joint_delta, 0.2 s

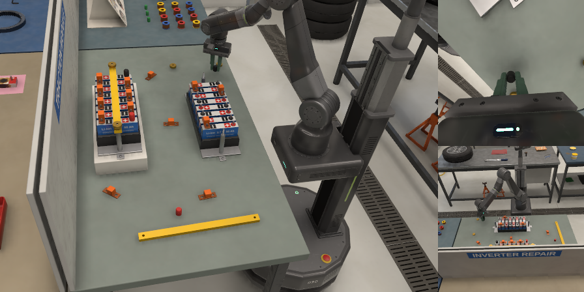R joints 48 38 82 0 59 -110, 358 -423 37, 0 0 -100, 89 -46 0, 18. Torso joints 407. Base. Camera 765 1121 1067, -21 -70 -68, -97 21 8

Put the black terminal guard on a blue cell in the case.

R463442526500533542482 B500500500
